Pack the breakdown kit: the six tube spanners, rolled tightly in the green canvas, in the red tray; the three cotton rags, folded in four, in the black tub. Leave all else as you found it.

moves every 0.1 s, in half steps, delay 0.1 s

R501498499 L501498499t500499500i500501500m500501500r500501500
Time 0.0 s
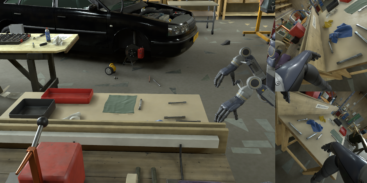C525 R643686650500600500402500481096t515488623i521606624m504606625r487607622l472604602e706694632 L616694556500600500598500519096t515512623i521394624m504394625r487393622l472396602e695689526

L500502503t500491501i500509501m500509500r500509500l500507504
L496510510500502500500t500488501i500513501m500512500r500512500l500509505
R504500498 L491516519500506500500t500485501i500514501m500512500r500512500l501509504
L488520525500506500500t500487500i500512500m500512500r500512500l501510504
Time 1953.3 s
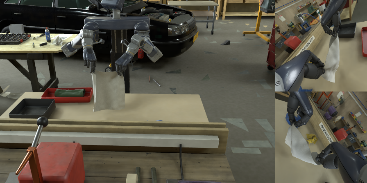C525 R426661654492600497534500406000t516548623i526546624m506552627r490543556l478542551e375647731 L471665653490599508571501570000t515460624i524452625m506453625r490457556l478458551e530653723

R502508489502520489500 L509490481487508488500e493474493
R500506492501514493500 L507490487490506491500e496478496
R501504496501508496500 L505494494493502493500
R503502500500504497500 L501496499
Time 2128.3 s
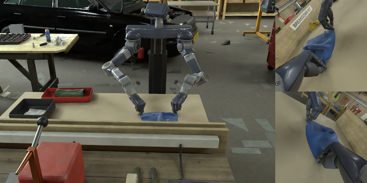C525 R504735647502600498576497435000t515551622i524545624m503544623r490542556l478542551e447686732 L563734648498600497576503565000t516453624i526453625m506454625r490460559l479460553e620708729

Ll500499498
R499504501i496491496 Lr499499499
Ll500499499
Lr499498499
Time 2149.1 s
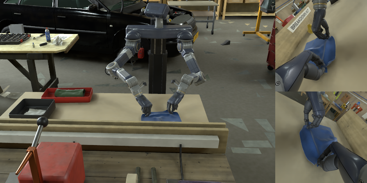C525 R514734641500600500575500434000t515540624i518548625m504550625r490541557l478541551e455684725 L557733647499600499578502563000t517457622i523443625m507445624r490457556l478458551e616705725

R499488504r500501499 L500488500500500497500
R499480504r500501499 L499484501
R499476504 L500482503501502499500
R499478507 L501482501501500499500
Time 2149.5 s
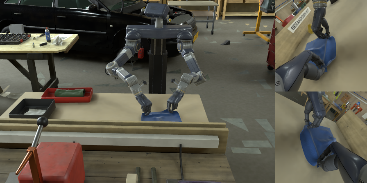C525 R513731642500600500575500434000t514540624i518548625m504549625r490543556l478542551e454683725 L557730646500600500578500562000t517457622i523443625m507445624r490457556l478458551e616703724

R500478508500502500500 L501482499
R500478508500506500500 L501482499500498500500
R499478510500506500500 L503480500500496500500
R499480510500504500500 L503480500500496500500
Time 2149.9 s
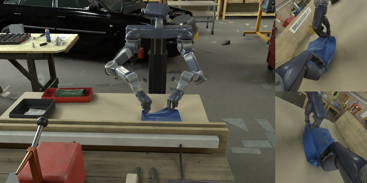C525 R513727643500600500573500432000t514540624i518548625m504549625r490543556l478542551e452681725 L557726646500600500577500564000t517457622i523443625m507445624r490457556l478458551e616702722

R499480510500504500500 L503480500500496500500
R500480508500506500500 L501482501500496500500
R500484508 L501486501
R499490507500502500500 L501490501500498500500
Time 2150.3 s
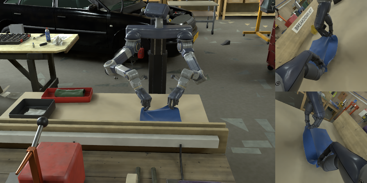C525 R513723645500600500571500429000t514540624i518548625m504549625r490543556l478542551e451680726 L557723645500600500576500566000t517457622i523443625m507445624r490457556l478458551e616700721

R499492504 L501492501
L501496501
hold
hold
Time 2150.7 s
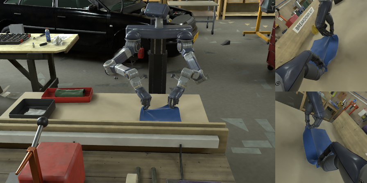C525 R513722645500600500570500429000t514540624i518548625m504549625r490543556l478542551e450680726 L557722645500600500575500566000t517457622i523443625m507445624r490457556l478458551e616700721

hold
hold
hold
hold
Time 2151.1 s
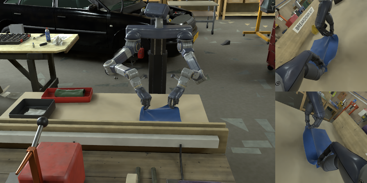C525 R513722645500600500570500429000t514540624i518548625m504549625r490543556l478542551e450680726 L557722645500600500575500566000t517457622i523443625m507445624r490457556l478458551e616700721

hold
hold
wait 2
R501490501500502500500e500490497 L501490501
R503482503500504500500e498484496 L501480499500498500500
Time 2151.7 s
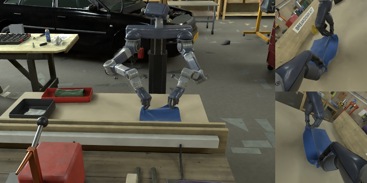C525 R513722645500600500570500429000t514540624i518548625m504549625r490543556l478542551e450679726 L558721645500600500575500566000t517457622i523443625m507445624r490457556l478458551e616700721

R500472503500506500500 L500472497500496500500
R500468503500506500500 L500470497500496500500
R501466501500506500500 L501468496499496501500
R501466501500506500500 L503466497499496501500
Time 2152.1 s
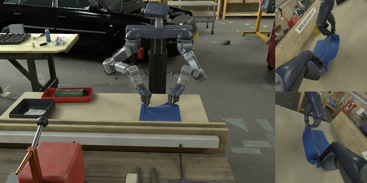C525 R513715645500600500567500426000t514540624i518548625m504549625r490543556l478542551e449676725 L558715644500600500573500568000t517457622i523443625m507445624r490457556l478458551e616697719

R501466501500506500500 L501466499500496500500
R501464501500506500500 L501466496499496499500
R501466501500506500500 L500466494499496499500
R500466500 L500466497
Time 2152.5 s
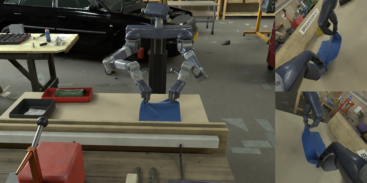C525 R513708645500600500563500423000t514540624i518548625m504549625r490543556l478542551e449672724 L558708643500600499571500570000t517457622i523443625m507445624r490457556l478458551e616693716

R501466499500504500500 L500466497500498500500
R501466499500504500500e504476493 L500468494500498500500e499474486
R501466499e504476493 L500468494500498500500
R499468499500504500500e504478493 L501466496500498500500
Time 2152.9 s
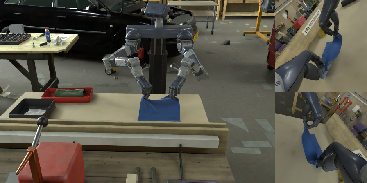C525 R514701644500600500561500421000t515540624i517549625m504548625r490543556l478542551e449667723 L558701641500600499570500571000t517457622i523443625m507445624r490457556l478458551e615688713

R499468499 L500468497500498500500
R499470499500502500500 L500472497500498500500
R500478500500502500500 L501478499500498500500
R501486501 L501484499
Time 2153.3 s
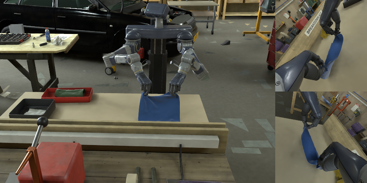C525 R513695643500600500560500420000t515540624i517549625m504548624r490543556l478542551e450664722 L558695640500600500569500573000t517457622i523443625m507445624r490457556l478458551e615684711

R501492501
hold
hold
L500498503 B500501500
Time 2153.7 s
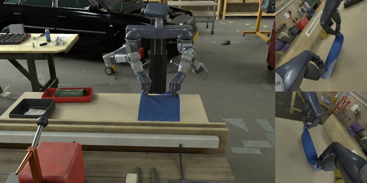C525 R513694643500600500560500420000t516540624i517549625m504547624r490543556l478542551e450663722 L558694640500600500569500573000t517457622i523443625m507445624r490457556l478458551e614684711

B500506500
B500517501
Rm500491495 B500531501
B500543501
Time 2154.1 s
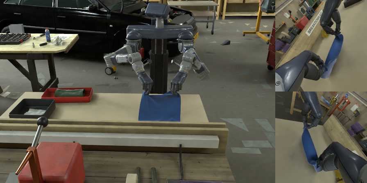C525 R519694643501600500560499420000t517540624i517549625m505546624r490543556l478542551e457664721 L563694640501600500569500573000t517457622i523443625m507445624r490457556l478458551e622684711

B500553502
Ri502486494 B499559502
B499560502
B500557501
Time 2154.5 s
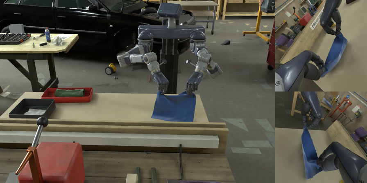C525 R547694641500600500560500420000t519539624i518548625m507546624r490543556l478542551e483663720 L591694638500600500568500573000t517457622i523443625m507445624r490457556l478458551e647684710

B500552501
B500544501
B500532502
B500519501
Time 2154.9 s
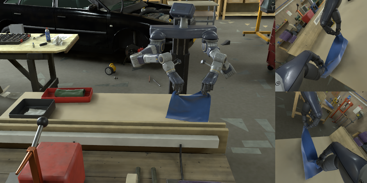C525 R567694640500600500560500420000t519539624i519549625m507546624r490543556l478542551e502664718 L612694637500600500568500573000t517457622i523443625m507445624r490457556l478458551e667684709

hold
hold
hold
hold
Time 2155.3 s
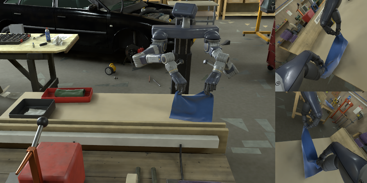C525 R567694640501600500560500420000t519539624i519549625m507546624r490543556l478542551e504664718 L611694637501600500568500573000t517457622i523443625m507445624r490457556l478458551e668684709

hold
hold
hold
hold
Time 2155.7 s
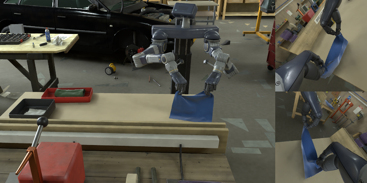C525 R568694640500600500560500420000t519539624i519549625m507546624r490543556l478542551e504664718 L613694637500600500568500573000t517457622i523443625m507445624r490457556l478458551e668684709

hold
hold
hold
hold
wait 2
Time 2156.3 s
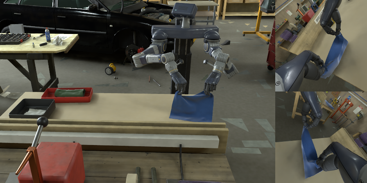C525 R568694640500600500560500420000t519539624i519549625m507546624r490543556l478542551e504664718 L612694637500600500568500573000t517457622i523443625m507445624r490457556l478458551e668684709

hold
R499502513 L499502513
R498506526 L498506526
R496510537 L497510535
R496512543500502500500 L496514540500502500500
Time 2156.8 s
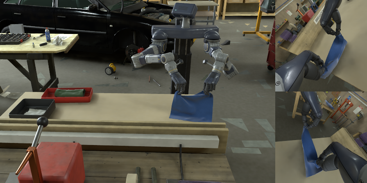C525 R567696645500600500560500420000t519539624i519549625m507546624r490543556l478542551e501665721 L612696643500600499568500573000t517457622i523443625m507445624r490457556l478458551e670687711

R495514544 L497516541
R498516544 L499516543503502500500
R500518544501500501500e481510518 L499516543
R502518542503500503500e484504515 L500518541503500497500
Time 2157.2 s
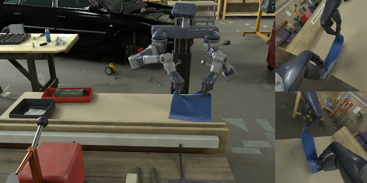C525 R567700654500600500560500420000t519539624i519549625m507546624r490543556l478542551e495669725 L611699650500600500569500572000t517457622i523443625m507445624r490457556l478458551e672693715

R502516542503500503500 L502518542
R502518542 L502518542503500497500
R503520541503500503500 L502518542
R503520541 L502520542
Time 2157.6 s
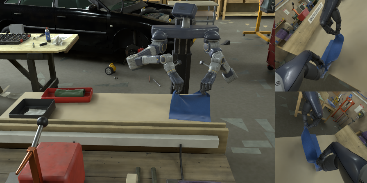C525 R567704662498600502560502420000t519539624i519549625m507546624r490543556l478542551e492671729 L611703659502600502569497573000t517457622i523443625m507445624r490457556l478458551e673698719

R503518541504500501500 L505520542504500498500
R503518544e491508513 L503518541
R503518544503500503500e491508513 L502518542503502497500
R503518541e491508513 L502518542
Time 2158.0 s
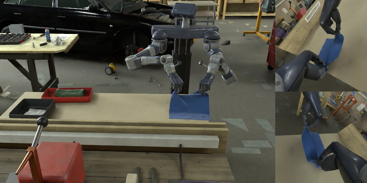C525 R568708671497600504559505420000t519539624i519549625m507546624r490543556l478542551e490673732 L612708668503600503569495572000t517457622i523443625m507445624r490457556l478458551e674704724

R503518541501500501500e489508515 L503518541501500499500
R505518542501500501500 L505518542503500497500e508516521
R503516544503500503500 L505516542503500497500e508516521
R503516544 L502516542e504518522
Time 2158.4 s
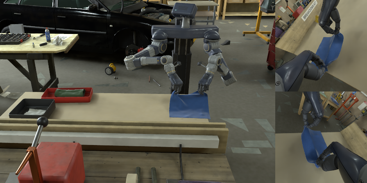C525 R568712680496600505559507420000t519539624i519549625m507546624r490543556l478542551e487675736 L613712677505600505569493572000t517457622i523443625m507445624r490457556l478458551e676708729

R503516544504500501500 L502516542504500498500
R503516544504500501500 L503516544
R503516541 L503516544503500497500
R505516542503500503500 L503516544
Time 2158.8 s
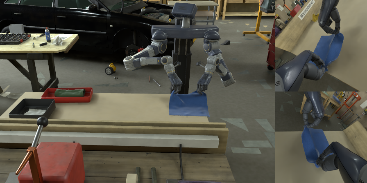C525 R569716689495600507559509420000t519539624i519549625m507546624r490543556l478542551e486678739 L613716686506600507569491572000t517457622i523443625m507445624r490457556l478458551e676713735

R503516544 L502516542503500497500
R503514544503498503500 L502514542503500497500
R503512544503500503500e495502509 L502514545503500497500
R503512544503500503500e495502509 L503512544503500497500
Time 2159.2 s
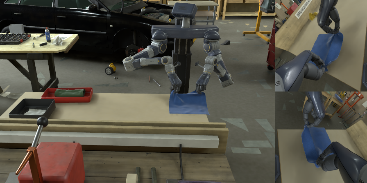C525 R569719699493599509559512420000t519539624i519549625m507546624r490543556l478542551e485679742 L614719696508599508568488572000t517457622i523443625m507445624r490457556l478458551e675717741

R503512541e498504509 L503510541
R503510538503500503500 L503508538503500497500
R503506530 L503506530
R502504521 L501504520
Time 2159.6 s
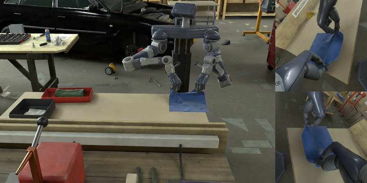C525 R570721707492599511559514420000t519539624i519549625m507546624r490543556l478542551e484680743 L614721703510599510568486572000t517457622i523443625m507445624r490457556l478458551e674720746

L500502511
L502500504
hold
hold
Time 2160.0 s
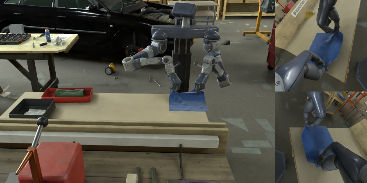C525 R570722708492599511559514420000t519539624i519549625m507546624r490543556l478542551e484681743 L614722705510599510568486572000t517457622i523443625m507445624r490457556l478458551e674721747

hold
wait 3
R498494496503502500500 L500494494503498500500
R500488489506504500500 L498490487506496500500
R499482483507506498500 L496484483506494500500
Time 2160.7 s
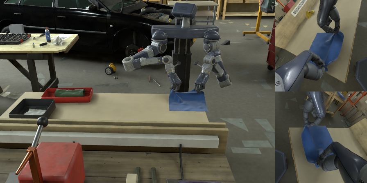C525 R570721706492599513558515420000t519539624i519549625m507546624r490543556l478542551e484680742 L614721703510599512567484572000t517457622i523443625m507445624r490457556l478458551e674719744

R498480479508508500500 L498482479508492500500
R498482476508508500500 L498480476508492500500e504472457
R496484475508508500500 L496482475508492500500t501482492e511468459
R496486475510508501500 L498486476511490500500e511466461
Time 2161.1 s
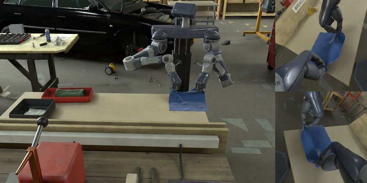C525 R569717701493598520553520418000t519539624i519549625m507546624r490543556l478542551e486677739 L613717698509598519563479575000t517457622i523443625m507445624r490457556l478458551e675713735

R499488475513508501500 L498490476513490498500e507468463
R499490475514510499500 L499492475514490499500e504470466
R498492473514510499500 L499492475514490499500e503470467
R498494473514510499500 L500494473514490499500e503470470
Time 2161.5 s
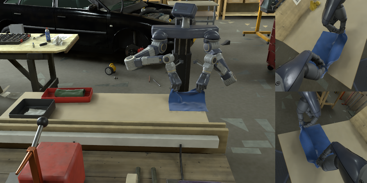C525 R569715695495595531547529417000t519539624i519549625m507546624r490543556l478542551e489675734 L613715692508595530556470577000t517457622i523443625m507445624r490457556l478458551e676706727

R498496473514510499500 L500496473514490499500e500470473
R498498473514510499500 L500498473514490499500e500472476
R498500473514510499500 L500500473513490498500e499472477
R499504475514510499500 L499504475514490499500e499476480
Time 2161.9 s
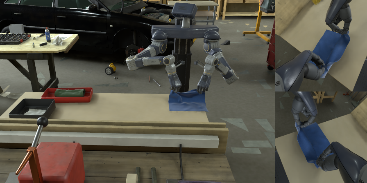C525 R568714690498591542541538417000t519539624i519549625m507546624r490543556l478542551e492674730 L613714686507591541550461577000t517457622i523443625m507445624r490457556l478458551e676700722

R499506475514512499500 L499506475513488501500e499480483
R498508476513512498500 L499508475513488501500e495484485
R498510476513512498500 L500510476513488501500
R498512476513510498500 L502512477513490501500
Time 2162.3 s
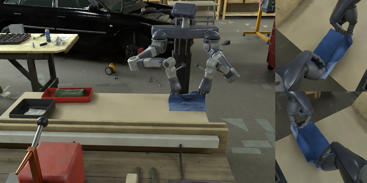C525 R568716684504586551534547419000t519539624i519549625m507546624r490543556l478542551e496674727 L612716681502586551544453577000t517457622i523443625m507445624r490457556l478458551e675697719

R498512476513510498500 L502514477513490501500
R496514478513510498500 L500514476513490501500
R498516479513510498500 L500516476511490500500
R498520479510510498500 L499518477510490501500
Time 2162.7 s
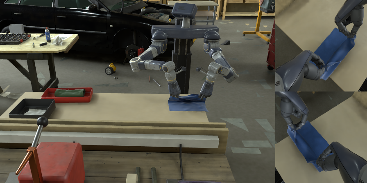C525 R568719679509580559529555422000t519540624i519549625m507546624r490543556l478542551e499675724 L612720675498580560538445575000t517457622i523443625m507445624r490457556l478458551e673695716

R498520479510510498500 L501520479510490501500
R498520479510510498500e517498488 L501520482510490501500
R499520483508510500500 L501520484508490500500
R498514487506508500500 L501514487506492500500
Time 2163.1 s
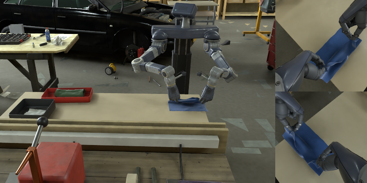C525 R567724674514575564524560424000t520540624i519549625m507546624r490543556l478542551e503676722 L612724671493575565533440573000t517457622i523443625m507445624r490457556l478458551e670694715

R498508493 L501508493503496500500
R501504499501502499500 L500502497
R501500501
L500500503500500500500
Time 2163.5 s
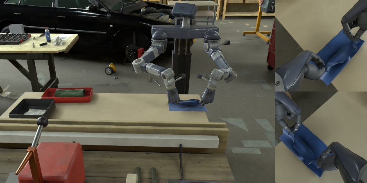C525 R567725673517574565523562425000t520540624i519549625m507546624r490543556l478542551e504676721 L612725670492574566532439572000t517457622i523443625m507445624r490457556l478458551e669694715

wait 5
R499500501
hold
hold
R500498503
hold
hold
hold
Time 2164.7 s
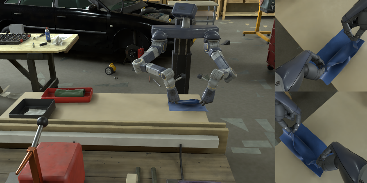C525 R567725673517574565523562425000t520540624i519549625m507546624r490543556l478542551e504676721 L612725670492574567532439572000t517457622i523443625m507445624r490457556l478458551e669694715

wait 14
R500502500 L500500500
R500506497499498501500 L501504496
R500508494500498503500 L501508493500502497500
R498510493500498503500 L501510493
R497510492499498504500 L500510494499502499500
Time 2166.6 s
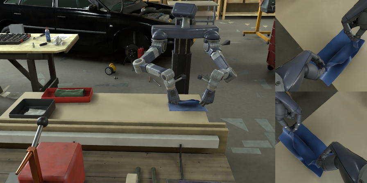C525 R567727672515574565523562425000t520540624i519549625m507546624r490543556l478542551e505676720 L612727668493574567531438572000t517457622i523443625m507445624r490457556l478458551e668693714

R498512493497498503500 L500510494497502497500
R500510494496496504500 L501510496496504496500
R500512494496496504500 L501510496496504496500
R500510494495496506500 L501512496494504495500
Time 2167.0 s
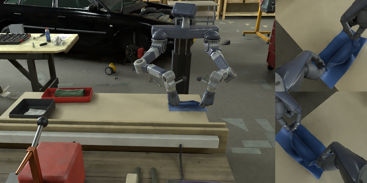C525 R566730669511576564523561424000t520540624i519549625m507546624r490543556l478542551e507677719 L612730666496576565532439573000t517457622i523443625m507445624r490457556l478458551e667693713

R500510497493496505500 L500510497493504496500
R500506497494496503500 L500508500494504497500
R500504500497498503500 L501504501
L501502501
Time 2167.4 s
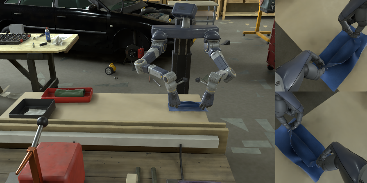C525 R566732668507578562523559423000t520540624i519549625m507546624r490543556l478542551e508677719 L612732666500578562532441574000t517457622i523443625m507445624r490457556l478458551e667694714

hold
hold
hold
R499498504 L502496504
R497496506t498521491i502489495m498494495r500500501l500500501 L502494507t500487494i498510496m499508496r500501501l500500501
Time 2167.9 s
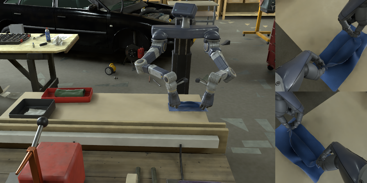C525 R566732668507579562523559422000t520540624i519549625m507546624r490543556l478542551e507677719 L612732666500578562532441574000t517457622i523443625m507445624r490457556l478458551e667694714

R499496507t497506497i503499499m499505499r500499502 L502494507t499499499i499502498m499499499r500500503l501502503
R499494507t495492500i502513501m500515502r500498506l501497506 L502496507t498512502i500494500m500491501r500502508l501503505
R499494507t495487501i501515501m500518502r500498509l501498505 L502496507t498515502i501492500m500490501r500501505l500501504
R499496507t496487501i501513500m500515501 L503496506t498515502i501491501m500491501l500501503
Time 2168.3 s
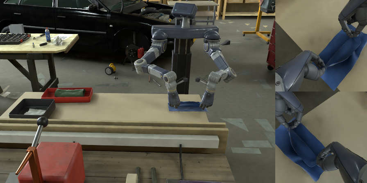C525 R566731669507579562523559422003t517537624i523556626m506556625r490541560l478540555e506677720 L612731667500578562532441574007t516462623i523440625m506440625r490459561l479461555e668694714

R499496507t499494500m500507500l500500502 L503494506t499507501i500496500m500496500r500500502
R499496507m500502500l500500502 L502494507i500499500m500499500l501500502
R499496504r500500501 Lt500499500r500500502l501500502
Rl500500502 Lr500500502
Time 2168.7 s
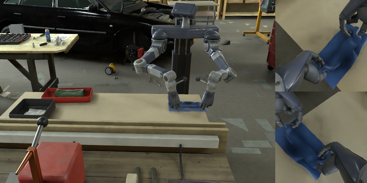C525 R565731670507579562523559422022t515528624i524565626m506566625r490540566l478539558e506677720 L613730668500578562532441574023t515473624i524435625m506434625r490459564l479461558e668694715

Ll500500502
Rl501500501 Lr500501501l500500501
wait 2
R501498496 L501498496
R500498489 L500498489
